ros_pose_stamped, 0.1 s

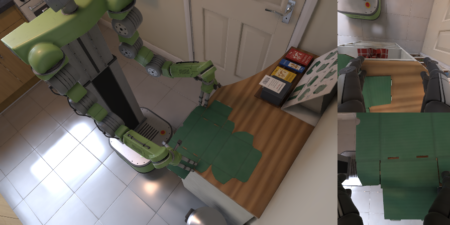R 543 -69 807, -6 41 -91, 100 4 -4, 126, tips 18 -100 127, 18 101 129, -18 102 129, -18 -101 129. L 463 327 821, 0 12 -99, -5 99 12, 126, tips 18 74 147, 18 -74 147, -18 -74 147, -18 74 147. Base. Camera 903 -319 1962, -42 31 -85, 76 64 -14
right_pose: {position: {x: 0.5435, y: -0.0688, z: 0.8072}, orientation: {x: -0.680, y: -0.702, z: -0.128, w: 0.165}}
right_gripper: {position: 0.1261}
right_thumb: {thumb_x: 0.0184, thumb_y: -0.1001, thumb_z: 0.1274}
right_index: {index_x: 0.0184, index_y: 0.1013, index_z: 0.1292}
right_middle: {middle_x: -0.0184, middle_y: 0.1020, middle_z: 0.1287}
right_ring: {ring_x: -0.0184, ring_y: -0.1013, ring_z: 0.1292}
left_pose: {position: {x: 0.4627, y: 0.3267, z: 0.8211}, orientation: {x: -0.024, y: 0.998, z: 0.058, w: 0.002}}
left_gripper: {position: 0.1261}
left_thumb: {thumb_x: 0.0184, thumb_y: 0.0740, thumb_z: 0.1466}
left_index: {index_x: 0.0184, index_y: -0.0738, index_z: 0.1467}
left_middle: {middle_x: -0.0184, middle_y: -0.0736, middle_z: 0.1467}
left_ring: {ring_x: -0.0184, ring_y: 0.0740, ring_z: 0.1466}
base: {forward: 0.0000, left: 0.0000, turn_left: 0.000}

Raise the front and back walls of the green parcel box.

right_pose: {position: {x: 0.5058, y: -0.1109, z: 0.8035}, orientation: {x: -0.688, y: -0.694, z: -0.126, w: 0.169}}
right_thumb: {thumb_x: 0.0184, thumb_y: -0.1008, thumb_z: 0.1267}
right_index: {index_x: 0.0184, index_y: 0.1020, index_z: 0.1289}
right_middle: {middle_x: -0.0184, middle_y: 0.1020, middle_z: 0.1289}
right_ring: {ring_x: -0.0184, ring_y: -0.1020, ring_z: 0.1289}
left_pose: {position: {x: 0.4347, y: 0.2871, z: 0.8201}, orientation: {x: -0.010, y: 0.998, z: 0.060, w: 0.001}}
left_index: {index_x: 0.0184, index_y: -0.0741, index_z: 0.1465}
left_middle: {middle_x: -0.0184, middle_y: -0.0741, middle_z: 0.1465}
left_ring: {ring_x: -0.0184, ring_y: 0.0741, ring_z: 0.1465}
